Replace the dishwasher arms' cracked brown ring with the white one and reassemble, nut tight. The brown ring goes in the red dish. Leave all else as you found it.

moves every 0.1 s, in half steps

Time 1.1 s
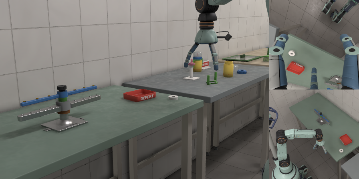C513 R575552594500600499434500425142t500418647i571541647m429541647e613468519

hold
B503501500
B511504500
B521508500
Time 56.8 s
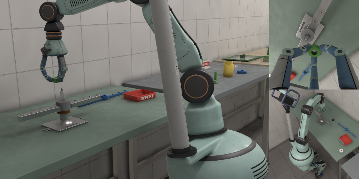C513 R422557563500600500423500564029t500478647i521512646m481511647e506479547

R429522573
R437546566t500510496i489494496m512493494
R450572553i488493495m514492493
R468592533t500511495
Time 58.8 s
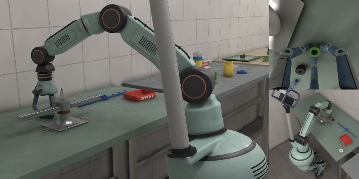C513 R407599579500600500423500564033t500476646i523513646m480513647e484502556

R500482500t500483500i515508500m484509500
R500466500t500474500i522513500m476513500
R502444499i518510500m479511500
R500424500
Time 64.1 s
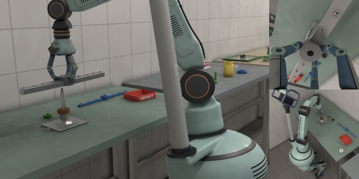C513 R436555550500600500424500565047t500457646i521514645m479514645e518473543

R575508434i488485493m513484493
R573528435
R562556444
R544580460i489486493m512484492
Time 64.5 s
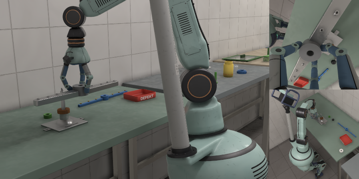C513 R450565537500600500424500565047t500456646i521513645m479514646e530468540

R523598477
R508604490
R502602499m511484492
R500590500
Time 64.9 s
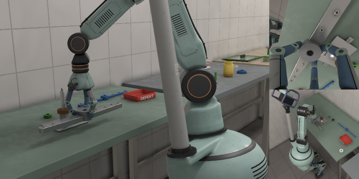C513 R452587535500600500424500565047t500456647i521513645m479513646e523471540

R500570500i490486494m510484493
R500550500
R501532502
R501518502
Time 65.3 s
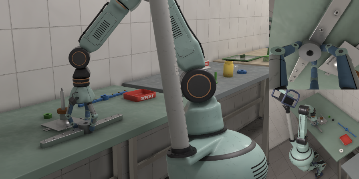C513 R452597535500600500424500565047t500456647i521513645m478513646e515474540

hold
Rt500523494i492486494m509484493
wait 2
Rt500512498i495494498m505493497
Rt500501500i500500501m500500501
R499500498t500498500i502501500m498501500
R499496498t500496500i504502500m496502500
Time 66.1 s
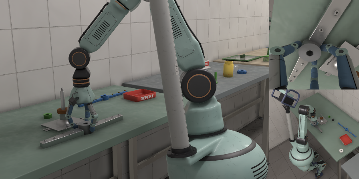C513 R452597535500600500424500565051t500453647i522514646m477514646e515474540

R500482500t500490500i516508500m485508500
R500464500t500485500i525513500m475513500
R502440499t500491500i519510501m481510501
R500418500t500500499i510506500m490506500
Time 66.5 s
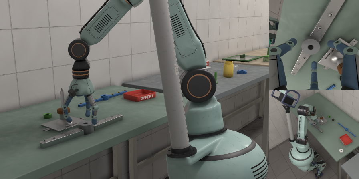C513 R452587535500600500424500565090t500441647i543525646m456525647e520472540

R499404503t500508500m498501500
R494398506
R481402519
R462414534
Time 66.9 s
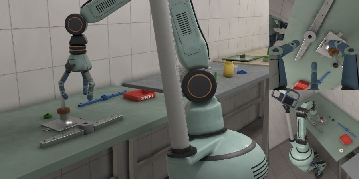C513 R449566538500600500424500565086t500448647i544526646m456525647e529469540

R442440551
R430468563
R429488564
R438504556
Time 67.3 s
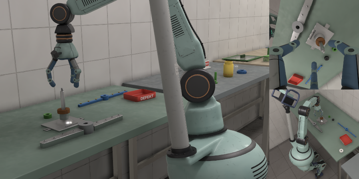C513 R435559551500600499424501565086t500449647i544526646m456525647e520472542

R456528540
R473552525
R487572513
R495582503
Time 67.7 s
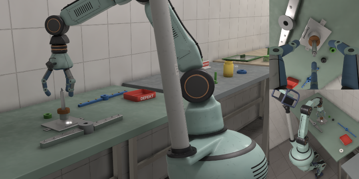C513 R430572555501600499424501565086t500449647i544526646m456525647e510477545

R499580498
R500570500
R500554500
R500536500
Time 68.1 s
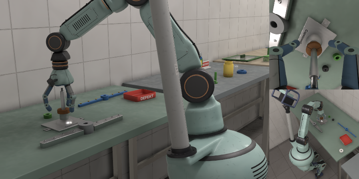C513 R430585555500600500424501565086t500449647i544526646m456525647e505480546

R500518500
hold
hold
Rt500505500i495497501m504498500
hold
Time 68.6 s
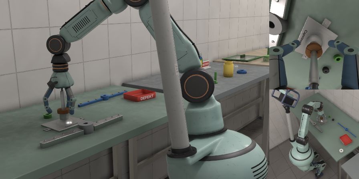C513 R430587555500600500424500565082t500451647i542525646m457525647e504480546

Rt500505500m504498500
Rt500505500i496497500m504497500
Rt500505500i496497500m504497500
Rt500505500i495497500m504497500
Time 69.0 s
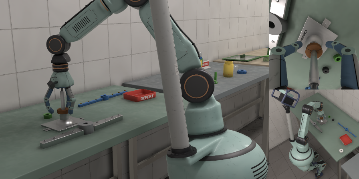C513 R430587555500600500424500565071t500457647i537521647m462522647e504480546

Rt500505500i495497500m504498500
Rt500505500i495497500m505498500
Rt500505500i495497500m505498500
Rt500505500i495497500m505498500
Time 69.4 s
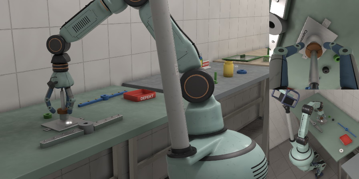C513 R430587555500600500424500565059t500463647i532518647m467519647e504480546

Rt500506500i495497500m504497500
Rt500506500i495497500m504497500
Rt500506500i495497500m504497500
Rt500506500i495497500m505497500
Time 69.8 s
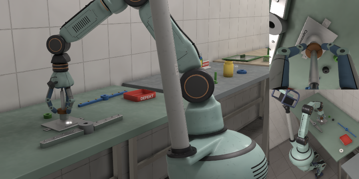C513 R430587555500600500424500565047t500469647i526515647m471516647e504480546

Rt500506500i495497500m505498500
Rt500500499i499500500m502499500
Rt500505498i493496497m505497498
Rt500509497i488493495m511493496
R500498500t500513496i484491493m515491494
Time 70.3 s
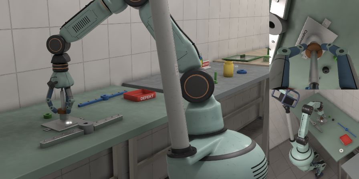C513 R430587555500600500424500565044t500470647i525514647m473515647e504480546

R501484502
R501466502501500502500
R500448500
R502436499m513492495
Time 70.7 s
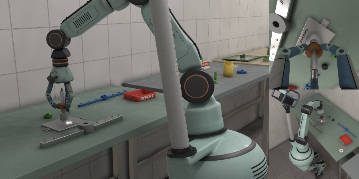C513 R430580555499600500424499565042t500471647i525514647m474515646e507478545

R502430499
R500430500
R501432502
R505438504
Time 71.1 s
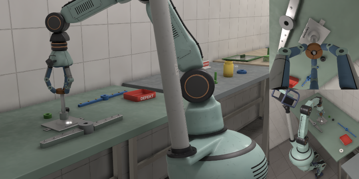C513 R430565555499600500424499565042t500471647i525514647m474515647e512476544

R517454520500502500500
R527474537
R541492557501502497500
R554506570501502497500
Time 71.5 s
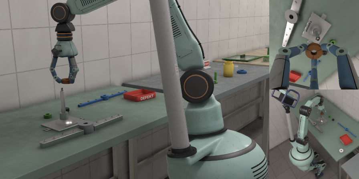C513 R435558563500600500425500566042t500471647i525514647m474515647e518473545

R561514578500502500500
R564514583500504500500
R566514586
R566514586502504499500
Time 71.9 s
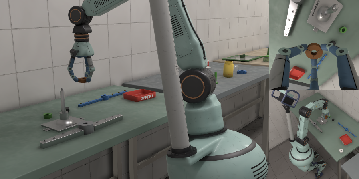C513 R449561580500600499427500568042t500471647i525514647m474515647e525471547

R566514586
R565514585502502499500
R563514586502502499500
R563514586502504499500
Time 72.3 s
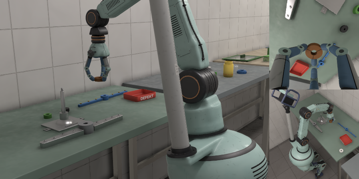C513 R463564599499600500428500569042t500471647i525514647m474515647e528471550

R565514585
R565514585502502499500
R565512585502504499500
R565512585
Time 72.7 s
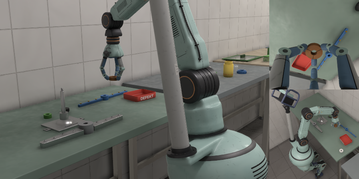C513 R477567617499600500430500571042t500471647i525514647m474515647e528472555

R565514585502502499500
R563514586502502499500
R565514585501504497500
R565516585
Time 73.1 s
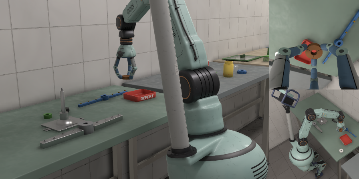C513 R491570636499600499431500573042t500471647i525514647m474515647e528475564

R562524584502504499500
R558534577502504499500
R544550558502504499500
R527562537502504499500
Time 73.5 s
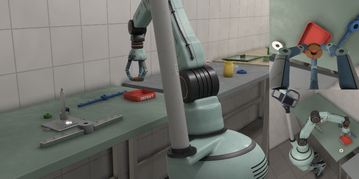C513 R503578652500600499433500574042t500471647i525514647m474515647e529481576

R513556518
R504540507502502499500
R500520500
hold
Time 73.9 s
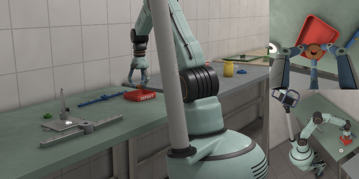C513 R505587654500600500435500576042t500471647i525514647m474515647e528484580

hold
hold
R494512501
R487526501
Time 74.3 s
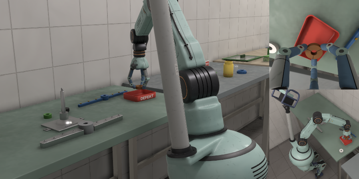C513 R504588654500600500435500576042t500471647i525514647m474515647e527485581

R487538501
R491544501
R496540500501500502500
R498528501
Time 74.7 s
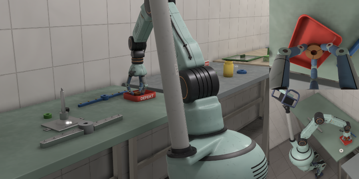C513 R502596654500600500435500576042t500471647i525514647m474515647e525488584

R500514500
Ri486492494m513491494
hold
hold
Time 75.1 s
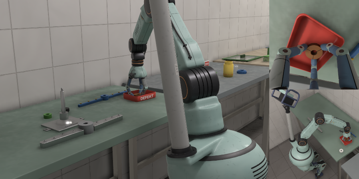C513 R502598654500600500435499576042t500471647i525514647m473515646e525489585

Rt500509497i489494496m511493496
R500498500t500503499i496498499m504498499
Rt500499500i501501500m499501500
R500494500t500497500i503502500m497502500
R500482500t500495500i504502500m496502500
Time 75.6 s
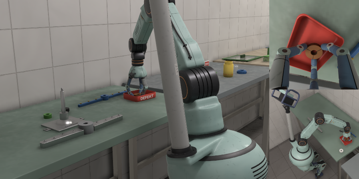C513 R502598654500600500435499576046t500469647i526515647m471516647e525488584

R500466500500498500500t500492500i507504500m494503500
R506450499t500495500i505503500m497502500
R514442496500496500500m499501500
R536456490
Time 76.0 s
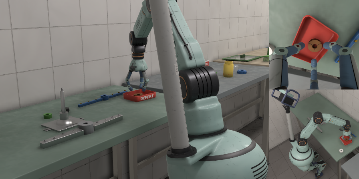C513 R504588654499600501433499574058t500463647i532518647m467519647e527485580

R559474486499494498500
R579490483499494498500
R593498479500494500500
R599500475500494500500
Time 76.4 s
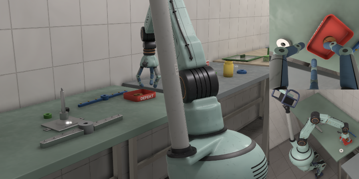C513 R520585650499600500430499572058t500463647i532519647m468519647e533480575

R602500476499494498500
R599502478499494498500
R593504479499494498500
R577512481499494498500
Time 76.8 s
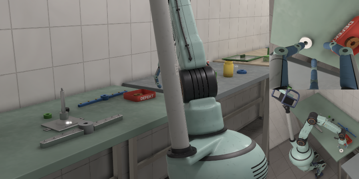C513 R541585645499600500427499568058t500463647i532519647m468519647e540476572

R559524486499494498500
R535532493
R514530496
R504518500
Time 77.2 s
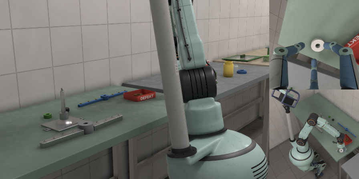C513 R549591643499600500425500566058t500463647i532519647m468519647e542477573

hold
R500500500502498499500
hold
R500500500500500500500
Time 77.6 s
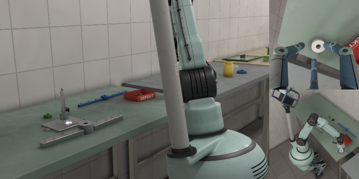C513 R550591643500600500424500566058t500463647i532519647m468519647e542477574

R498502501t500494500i505503500m495503500
R492506502t500493500i506503500m494503500
R483514503i505503500m495503500
R481522504
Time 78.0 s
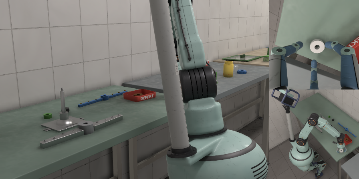C513 R548593644500600500425500566069t500457647i537521647m463521647e542478575

R486530504
R492528502
R497522499
R499512498
